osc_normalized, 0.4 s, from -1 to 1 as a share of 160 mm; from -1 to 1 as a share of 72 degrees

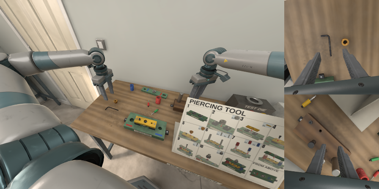R 665 -15 1005, 0 0 -100, -73 68 0, 32. L 422 481 991, 0 0 -100, 98 21 0, 60. Base. Head 31 41. Camera 127 46 1419, 64 38 -66, 51 -86 0

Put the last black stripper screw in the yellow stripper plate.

[0.096, -0.418, -0.135, 0.000, 0.001, 0.232, 0.49, 0.001, -0.002, 0.001, 0.000, 0.000, 0.000, 0.07, 0.000, 0.000, 0.000, 0.000, 0.000]
